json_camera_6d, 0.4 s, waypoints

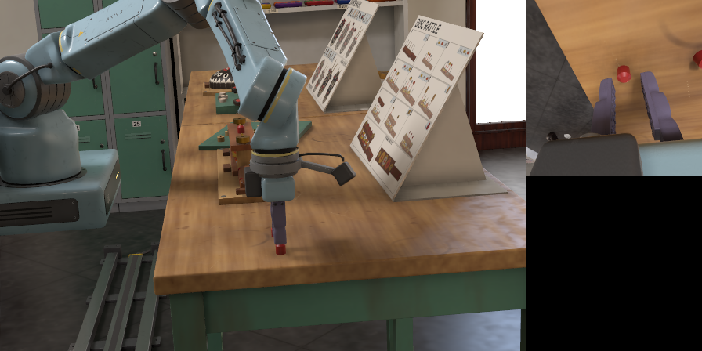R 23 80 1202, 6 97 25, -6 -25 97, 25. Base. Camera 405, -6 -97 -25
{"arm": {"position": [0.023, 0.080, 1.202], "rotation": [-0.996, 0.070, -0.049, -0.065, -0.246, 0.967], "gripper": 0.025}, "base": [0.000, 0.000, 0.000]}

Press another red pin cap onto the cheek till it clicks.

{"arm": {"position": [0.024, 0.095, 1.210], "rotation": [-0.996, 0.076, -0.047, -0.064, -0.240, 0.969], "gripper": 0.018}, "base": [0.000, 0.000, 0.000]}
